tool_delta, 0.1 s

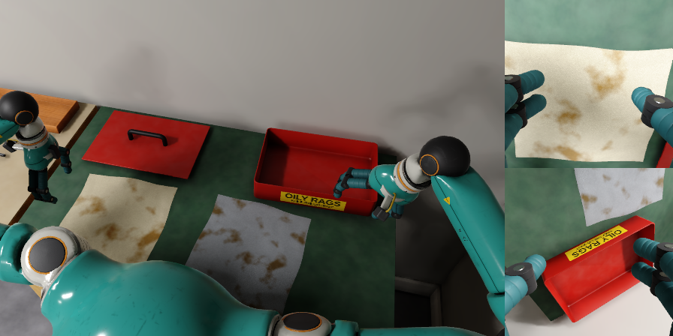R 223 684 509, -32 89 32, -82 -43 37, 75, tips 0 -46 146, 12 45 147, -12 45 147. L -463 795 642, 0 100 0, 20 0 98, 74, tips 0 46 145, 12 -45 147, -12 -45 147. Base. Camera 924, 1 75 66, 100 -1 0

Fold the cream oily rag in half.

R480521497489498500499t500500500i500500500m500500500 L500500499500500500501t500500500i500500500m500500500 B500500500
